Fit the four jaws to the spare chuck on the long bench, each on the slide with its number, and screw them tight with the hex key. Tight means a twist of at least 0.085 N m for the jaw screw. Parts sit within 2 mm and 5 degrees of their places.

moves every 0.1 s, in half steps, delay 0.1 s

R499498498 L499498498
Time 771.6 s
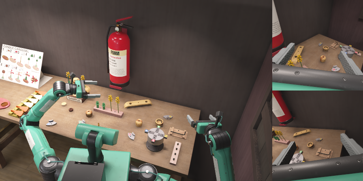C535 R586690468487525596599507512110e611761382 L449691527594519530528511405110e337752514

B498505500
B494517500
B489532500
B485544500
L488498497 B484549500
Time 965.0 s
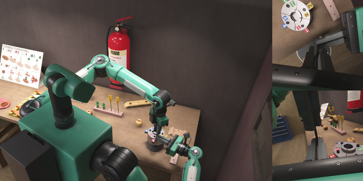C535 R534723463417499556556500583004e548750349 L533713462499600500544500410018e457645514

L491442510502500494500
L481446522505500491500
L464458548508500486500
R498496501498500499500 L447470570510500480500
R503486511486500506500 L437484584512500478500
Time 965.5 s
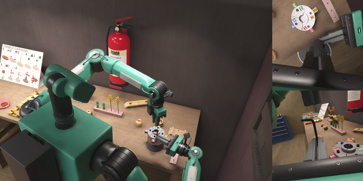C535 R534723463417499556556500583004e548750349 L528700469508600505544501410018e444636522

R511478522473500515500 L434494587515500477540
R525482538458504524500 L434502587515500475540
R533492553446508531500 L434506587516500473540
R536500558441512531500 L434508589516500473528
R536506558439516531500 L434512587513500475500e388510545
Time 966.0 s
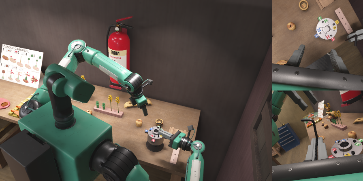C535 R540720472419503558554539574004e560742355 L512700493531593518545502411080e416634537

R534512555439522531500 L435514586513500477500
R533516553442526529500 L436512582512500478500
R534520551442528528500 L446512566511500482500
R534520549443532526500 L461510549508500488500
R535524547444536524500 L480504526
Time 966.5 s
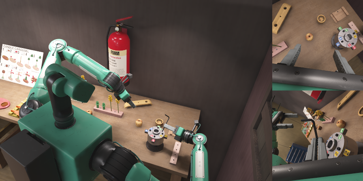C535 R549725487430516569548583529004e569732360 L496704514549583528545503411080e390641546

R535528545446540522500 L492500508
R533532545447542520500
R532534542447544518500
R532536542449548513500
R532538540452550509500e522468541
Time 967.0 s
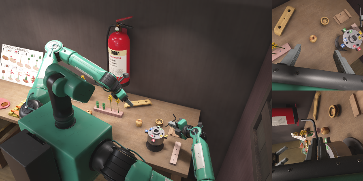C535 R559734499452541577529591470004e578719365 L495704516550582528545503411080e388641546

R533542536452554507500e515482550
R532548534453556506500e512488560
R531552531456556502500
R532556526459558499500
R530562519460560493500
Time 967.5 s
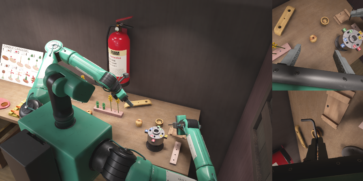C535 R568747509486571568499569428004e580717380 L495704517549582528545503411080e388641546

R525566513463558490500
R515562506470548489500
R508550500479536492500
R503528497489520495500
hold
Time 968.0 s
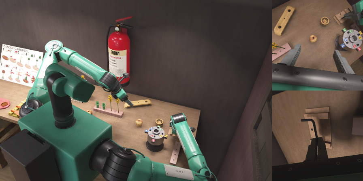C535 R573763511516587546470549418004e577721394 L495704517549582528545503411080e388641546

hold
hold
hold
hold
R498500499
R501500498 L500500500
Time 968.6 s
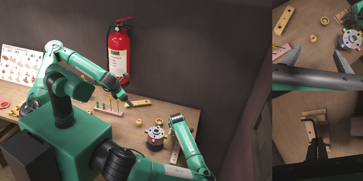C535 R573763511517587546469549418004e577721394 L495704517550582528545503411080e388641546

hold
hold
hold
R496504499
R498510499
R498514499
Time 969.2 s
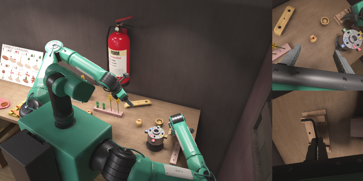C535 R573764511517587546469549418004e577722394 L495704517550582528545503411080e389641546

R498512499500498500500
R498508499
hold
hold
R498498499500500500510
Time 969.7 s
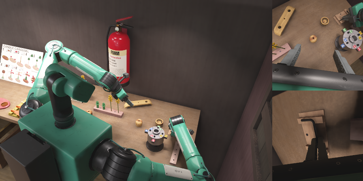C535 R573767511517587546470549418004e577723394 L495704517550582528545503411080e389641546

R498498499500500500509
hold
hold
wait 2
R495480488501500498500
R491458479501502496500
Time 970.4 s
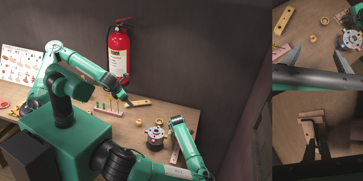C535 R573767511517587546470549418013e577722393 L495704517550582528545503411080e388641546

R486430469502502492500
R479410463503502488540e517466484
R477396464502504484540e519458491
R478398469502504484540
R484412481502504486537
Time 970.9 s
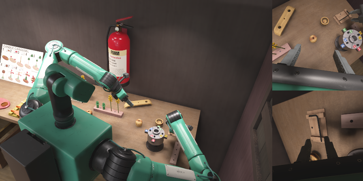C535 R569745503526584547473553420054e581714389 L495704517550582528545503411080e388641546

R491434489501502490500
R495462496
hold
hold
hold
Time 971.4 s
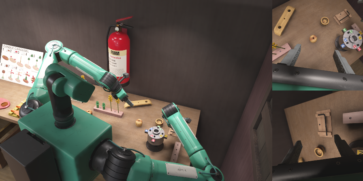C535 R568734501532582547475555420080e582711390 L495704517549582528545503411080e389641546

hold
hold
hold
hold
hold
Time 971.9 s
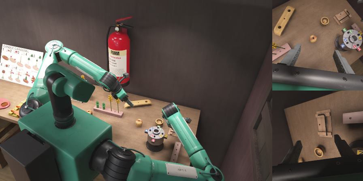C535 R568734501532582547475555420080e582711390 L495704517550582528545503411080e389641546

hold
hold
hold
hold
hold
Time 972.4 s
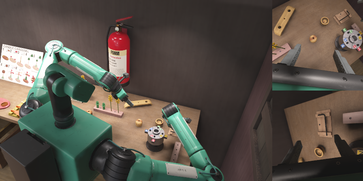C535 R568734501532582547475555420080e582711390 L495704517550582528545503411080e389641546

done
